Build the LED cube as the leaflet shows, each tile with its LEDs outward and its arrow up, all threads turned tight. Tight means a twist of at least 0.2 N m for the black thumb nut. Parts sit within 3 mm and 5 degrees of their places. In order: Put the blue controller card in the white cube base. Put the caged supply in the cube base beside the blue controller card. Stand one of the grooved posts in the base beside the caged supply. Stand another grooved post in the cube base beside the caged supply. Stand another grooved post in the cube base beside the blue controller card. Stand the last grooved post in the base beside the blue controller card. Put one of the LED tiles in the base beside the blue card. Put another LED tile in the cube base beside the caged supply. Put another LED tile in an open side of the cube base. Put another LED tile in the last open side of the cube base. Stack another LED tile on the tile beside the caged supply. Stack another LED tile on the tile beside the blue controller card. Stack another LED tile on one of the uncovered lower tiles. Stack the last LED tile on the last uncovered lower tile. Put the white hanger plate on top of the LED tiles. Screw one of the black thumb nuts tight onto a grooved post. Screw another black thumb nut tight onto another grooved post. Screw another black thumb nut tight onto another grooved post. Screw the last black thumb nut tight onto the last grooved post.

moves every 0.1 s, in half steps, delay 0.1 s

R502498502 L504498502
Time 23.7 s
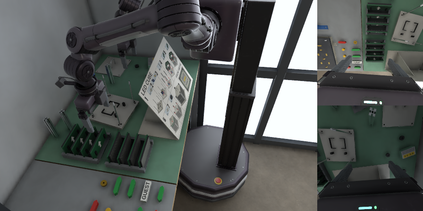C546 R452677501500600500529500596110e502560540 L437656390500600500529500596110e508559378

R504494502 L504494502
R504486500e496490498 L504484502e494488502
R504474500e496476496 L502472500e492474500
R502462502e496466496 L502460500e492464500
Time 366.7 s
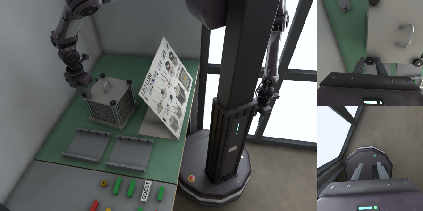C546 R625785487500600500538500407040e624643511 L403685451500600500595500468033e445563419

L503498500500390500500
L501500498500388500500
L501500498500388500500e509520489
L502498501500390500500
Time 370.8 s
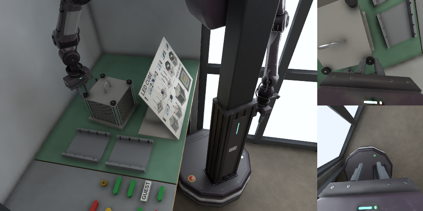C546 R625785487500600500538500407040e624643511 L403686451500600500424500435023e441556425

L504498501500612500500
L503498503500612500500e495496509
L503498503500612500500
L503498503500604500500
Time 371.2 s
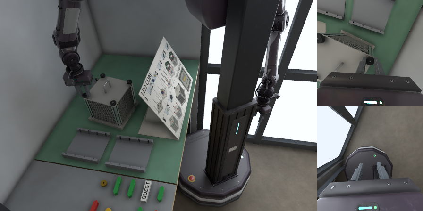C546 R625785487500600500538500407040e624643511 L403686451500600500401500515023e440554427

L504498501500564500500
hold
L503498503500502500500
hold
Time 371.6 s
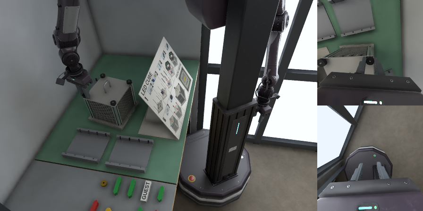C546 R625785487500600500538500407040e624643511 L403686451500600500414500552023e440553429

L503498500500500500500
hold
hold
hold
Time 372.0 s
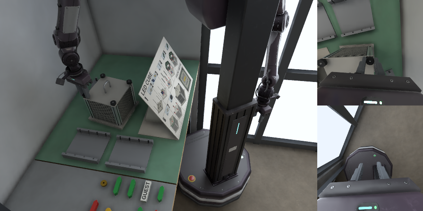C546 R625785487500600500538500407040e624643511 L403686451500600500415500552023e439553429

L503498500500500500500
hold
hold
hold
L503498500500500500510
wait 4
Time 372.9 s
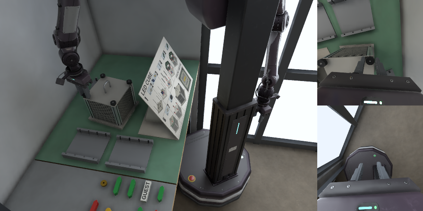C546 R625785487500600500538500407040e624643511 L403686451500600500415500553033e439553429

L501498498500468500500
L503498500500422500500
L502498501500396500500
L503498500499390502500
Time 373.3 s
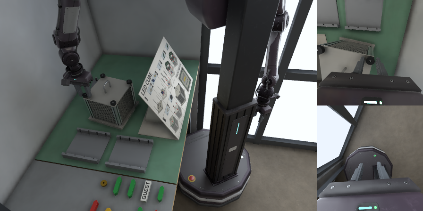C546 R625785487500600500538500407040e624643511 L403686451501600500401501517033e440554429

L503500500499388502500e506510487
L503498500502388501500
L501498498500388500500
L503498500500390500500e505514488
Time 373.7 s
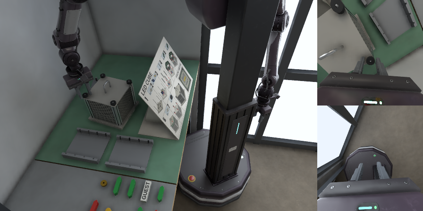C546 R625785487500600500538500407040e624643511 L403686451500600500423500436033e441555426

L502498501500390500500
L503498500500388500500
L503500500500388500500
L503498500500390500500e505512491
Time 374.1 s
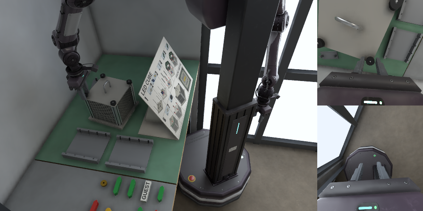C546 R625785487500600500538500407040e624643511 L403686451500600500498500400033e442558424

L501498498500388500500
L502498501500388500500e507518485
Re497498495 L503498500498390499500
L501498498500390500500
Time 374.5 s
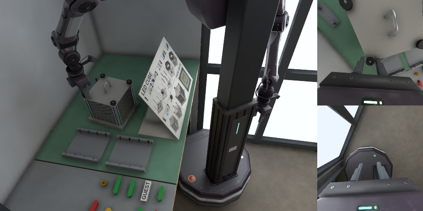C546 R625785487500600500538500407040e623643511 L403686452500600500574500433033e444561421

L501498498499388502500
L503498503500388500500
L503498503500390500500
L501498498500390500500e508518488
